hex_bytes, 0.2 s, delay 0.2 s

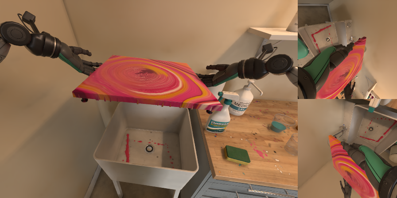R 199 196 468, -83 -17 52, 1 94 33, 15, tips 69 88 87, 30 114 117, 5 122 125, -19 114 119, -43 98 103. L -180 154 471, 86 2 50, 22 -92 -34, 16, tips 69 -87 87, 30 -114 118, 5 -122 124, -19 -115 119, -43 -98 103. Base. Head 0 38. Camera 664, 0 62 79, 100 0 0

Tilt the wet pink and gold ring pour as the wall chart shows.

83C7DB8367DD7F1776DA18008008008008008008008008008008008008008008008107A17FF796847814DA9800800800800800800800800800800800800800800800800800800800800
